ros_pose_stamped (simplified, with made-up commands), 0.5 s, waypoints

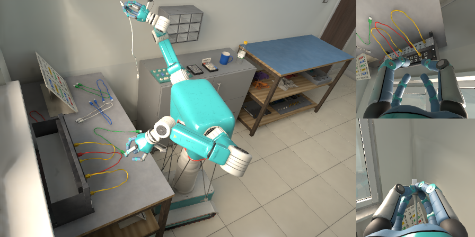R 375 -406 684, 83 -49 28, -18 -70 -68, 3, tips 0 -2 120, 6 0 122, 0 14 122, -16 0 122. L 481 290 324, 53 -21 -82, -31 85 -42, 36, tips 0 25 123, 25 0 123, 0 -25 123, -25 0 123. Base. Camera 645 983 1164, -34 -67 -66, -93 33 14
right_pose: {position: {x: 0.3754, y: -0.4062, z: 0.6842}, orientation: {x: -0.474, y: 0.370, z: -0.792, w: 0.105}}
right_gripper: {position: 0.0027}
right_thumb: {thumb_x: 0.0000, thumb_y: -0.0021, thumb_z: 0.1199}
right_index: {index_x: 0.0063, index_y: 0.0000, index_z: 0.1224}
right_middle: {middle_x: 0.0000, middle_y: 0.0140, middle_z: 0.1220}
right_ring: {ring_x: -0.0165, ring_y: 0.0000, ring_z: 0.1223}
left_pose: {position: {x: 0.4811, y: 0.2900, z: 0.3236}, orientation: {x: -0.212, y: 0.930, z: -0.169, w: 0.249}}
left_gripper: {position: 0.0361}
left_thumb: {thumb_x: 0.0000, thumb_y: 0.0246, thumb_z: 0.1234}
left_index: {index_x: 0.0246, index_y: 0.0000, index_z: 0.1230}
left_middle: {middle_x: 0.0000, middle_y: -0.0249, middle_z: 0.1230}
left_ring: {ring_x: -0.0249, ring_y: 0.0000, ring_z: 0.1234}
base: {forward: 0.0000, left: 0.0000, turn_left: 0.000}

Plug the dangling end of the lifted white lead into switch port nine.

right_pose: {position: {x: 0.3750, y: -0.4043, z: 0.6853}, orientation: {x: -0.473, y: 0.370, z: -0.793, w: 0.104}}
right_gripper: {position: 0.0000}
right_thumb: {thumb_x: 0.0000, thumb_y: 0.0112, thumb_z: 0.1106}
right_index: {index_x: -0.0200, index_y: 0.0000, index_z: 0.1022}
right_middle: {middle_x: 0.0000, middle_y: -0.0111, middle_z: 0.1050}
right_ring: {ring_x: 0.0105, ring_y: 0.0000, ring_z: 0.1044}
left_pose: {position: {x: 0.4790, y: 0.2916, z: 0.3237}, orientation: {x: -0.211, y: 0.930, z: -0.169, w: 0.250}}
left_gripper: {position: 0.0368}
left_index: {index_x: 0.0247, index_y: 0.0000, index_z: 0.1230}
left_middle: {middle_x: 0.0000, middle_y: -0.0250, middle_z: 0.1229}
left_ring: {ring_x: -0.0250, ring_y: 0.0000, ring_z: 0.1233}
base: {forward: -0.0020, left: 0.0001, turn_left: -0.002}
